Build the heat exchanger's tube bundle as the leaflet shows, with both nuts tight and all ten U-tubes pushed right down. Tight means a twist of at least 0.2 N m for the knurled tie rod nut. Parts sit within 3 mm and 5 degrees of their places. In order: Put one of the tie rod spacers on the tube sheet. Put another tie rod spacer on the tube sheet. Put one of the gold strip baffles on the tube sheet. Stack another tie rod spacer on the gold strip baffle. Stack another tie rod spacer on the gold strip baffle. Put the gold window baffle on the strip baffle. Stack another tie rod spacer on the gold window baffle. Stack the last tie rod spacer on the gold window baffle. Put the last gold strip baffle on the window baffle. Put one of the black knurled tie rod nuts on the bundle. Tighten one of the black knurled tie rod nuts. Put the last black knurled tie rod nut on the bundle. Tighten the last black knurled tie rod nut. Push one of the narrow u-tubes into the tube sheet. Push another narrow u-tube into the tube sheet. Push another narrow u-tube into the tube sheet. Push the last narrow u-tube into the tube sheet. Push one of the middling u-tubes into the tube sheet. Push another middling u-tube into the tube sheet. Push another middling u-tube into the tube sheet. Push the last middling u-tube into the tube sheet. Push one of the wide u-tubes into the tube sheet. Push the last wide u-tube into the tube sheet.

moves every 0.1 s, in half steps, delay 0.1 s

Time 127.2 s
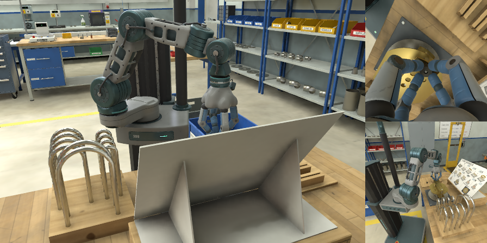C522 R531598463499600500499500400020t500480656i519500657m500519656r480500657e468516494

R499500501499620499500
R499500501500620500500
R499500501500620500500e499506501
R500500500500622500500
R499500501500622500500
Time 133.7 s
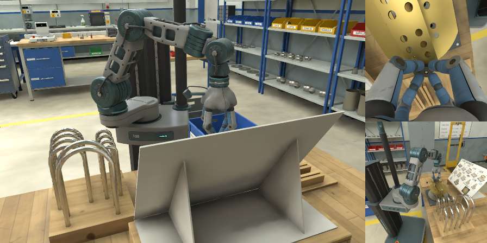C522 R531598463500600500586500552019t500481657i519500657m500520658r481500657e468516494

R501500499500622500500
R501500499500622500500
R500500497500620500500
R500500497500620500500
R500500497500622500500e500508500
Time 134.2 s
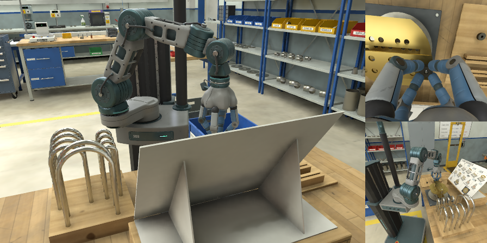C522 R531598463500600500590500456019t500481657i519500657m500519658r480500657e468515494

R500500497500622500500
R499500499499622499500
R499500499500622500500
R499500499500622500500
R499500499500622500500
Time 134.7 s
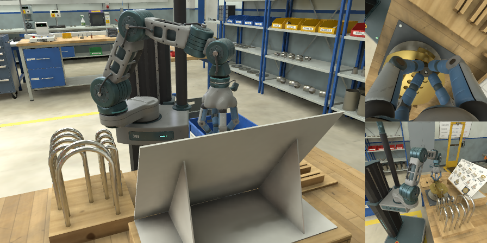C522 R531598463500600500488500401019t500481657i519500657m500519658r480500657e468516494

R499500499500622500500
R499500499500622500500e499508501
R499500499500620500500
R499500499499620499500
R499500499500622500500
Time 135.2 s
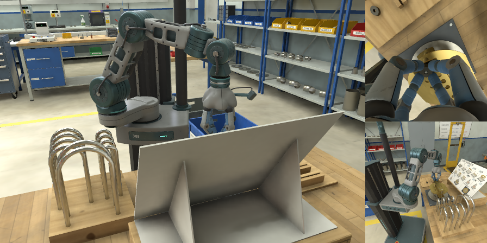C522 R531599463500600500406500467019t500481657i519500657m500519658r480500657e468517494

R499500499500596500500
R500500500500548500500
hold
hold
hold
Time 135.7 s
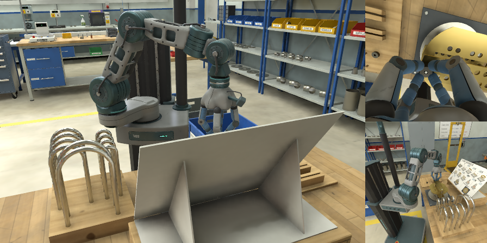C522 R531599463500600500402500521019t500481657i519500657m500520658r480500657e468517494

Rt500507497i491500496m500489495r510500496
R500498500500492500500t500499500i499500500m500499500r499500500
R500498500500450500500t500498500i502500500m500502500r498500500
R500498500500406500500t500496500i504500500m500504500r496500500
R500498500500384500500t500494499i506500499m500506499r495500499
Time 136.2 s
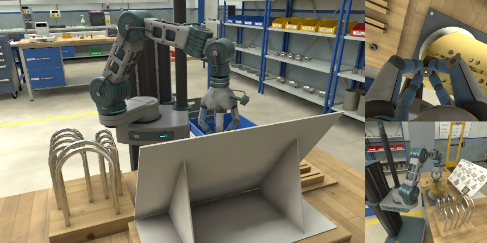C522 R531598463500600500401500486025t500478658i521500657m500522658r477500658e468516494

R500500500500378500500i506500500r495500500
R500500500500378500500i503500500m500502499r498500500e497504503
R500500500500378500500t500500501
R499500501500378500500
R500500500500380500500
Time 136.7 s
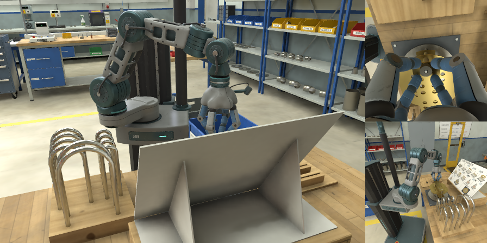C522 R531598463500600500469500405033t500474658i526500657m500526657r474500657e468516494

R500500500500380500500
R500498500500378500500
R500500500500378500500
R500500500500380500500
R500500500500380500500e499504501
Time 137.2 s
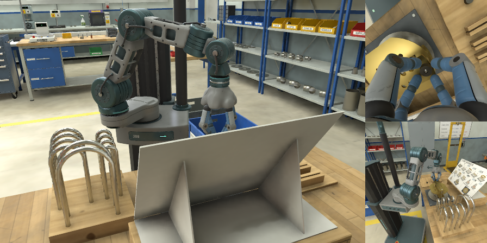C522 R531598463500600500572500431033t500474658i526500657m500526657r474500657e468515494

R500500500500378500500
R500500500500378500500
R500500500499380501500
R500500500499380501500
R500500500500378500500
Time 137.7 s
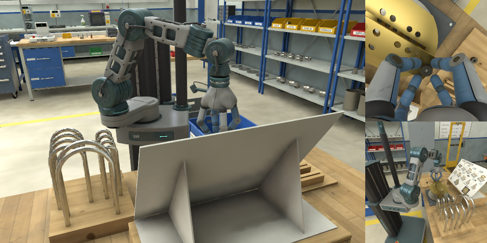C522 R531598463500600500597500523033t500474658i526500657m500526657r474500657e468515494

R500500500500378500500
R500500500500380500500
R499498501500380500500e497504503
R500500500500380500500
R500500500500378500500
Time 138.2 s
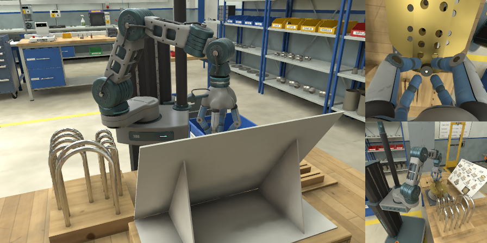C522 R531598463500600500511500599033t500474658i526500657m500526657r474500657e468515493

R500500500500378500500
R500500500499380499500
R500502500499388499500
R500502500500428500500
hold
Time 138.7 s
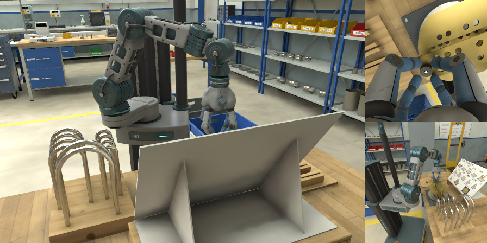C522 R531598463500600500424500565033t500474658i526500657m500526657r474500657e468515493

R499498501500496500500
hold
R500500500
Rt500506499i496500500m500496500r504500500
hold
Rt500506499i496500500m500496500r505500500
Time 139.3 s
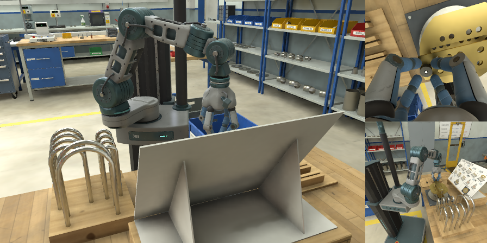C522 R531598463500600500423500563028t500477657i524500657m500524657r475500657e468515493

Rt500505500i496500500m500496500r505500500
Rt500499500i496500500m500496500r505500500
Ri496500500m500501500r499500500
Rt500504498i497500498m500497498r504500498
Rt500510497i490500495m500489495r512500495
Rt500511496i487500493m500485493r515500493
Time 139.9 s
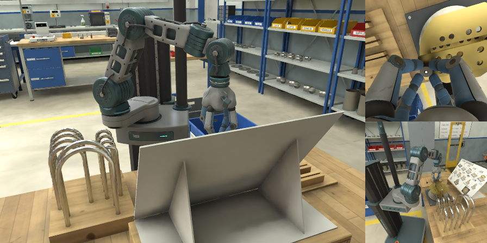C522 R531598463500600500423500564022t500480657i520500657m500521657r479500657e468515493

hold
Ri487500494
hold
R499500501500526500500
R499500501500574500500
R499500501500608500500t500510495m500486493r515500493e497506503
R499500501500620500500t500512494i485500492m500484492r516500491
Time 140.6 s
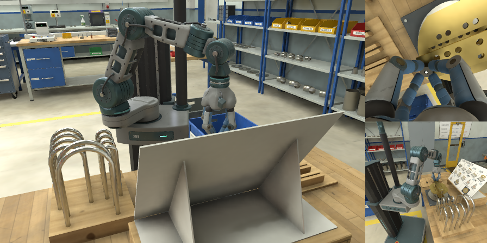C522 R531598463500600500449500586020t500481657i519500657m500520657r480500657e468515494

R499500501500622500500i483500491m500482491r518500490
R500500500501622501500t500513494i482500491m500481491r519500490
R500500500501622501500t500513493
R500500500500622500500
R500500500500620500500
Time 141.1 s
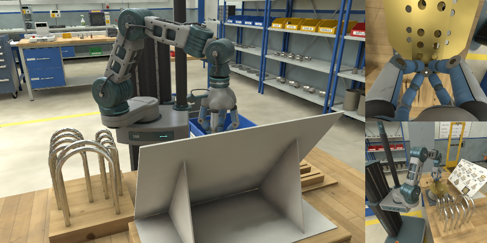C522 R531599463500600500555500583019t500482657i519500657m500520657r481500657e468515494

R501500501500620500500e497506503
R500500500500622500500
R500500500500622500500
R501500499500622500500
R501500499500620500500
